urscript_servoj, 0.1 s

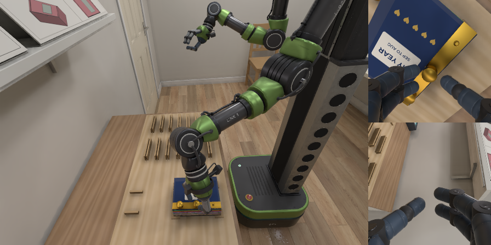R joints 23 -10 127 35 -99 -56, 501 -193 1181, 70 68 -21, 15 15 98, 11, tips 0 -14 145, 12 14 147, -12 14 147. L joints 28 21 60 -33 -84 -81, 505 490 890, 8 -11 -99, -52 84 -13, 25, tips 0 22 146, 12 -20 147, -12 -20 146. Torso joints 808. Base. Camera 505 800 1452, 4 -79 -62, -100 0 -7
servoj([0.3989, -0.1689, 2.2168, 0.6086, -1.7213, -0.9748]) # right
rq_move(233) # right
set_thumb([0.000, -0.014, 0.145]) # right
set_index([0.012, 0.014, 0.147]) # right
set_middle([-0.012, 0.014, 0.147]) # right
servoj([0.4858, 0.3629, 1.0477, -0.5681, -1.4641, -1.4214]) # left
rq_move(203) # left
set_thumb([0.000, 0.022, 0.146]) # left
set_index([0.012, -0.020, 0.147]) # left
set_middle([-0.012, -0.020, 0.146]) # left
set_torso([0.808])
set_base([0.000, 0.000, 0.0000])

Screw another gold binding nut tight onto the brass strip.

set_middle([-0.012, 0.013, 0.147]) # right
servoj([0.5048, 0.4537, 0.9057, -0.4290, -1.7354, -0.8559]) # left
set_thumb([0.000, 0.022, 0.145]) # left
set_index([0.012, -0.021, 0.146]) # left
set_middle([-0.012, -0.021, 0.147]) # left
set_base([0.000, 0.000, 0.0004])
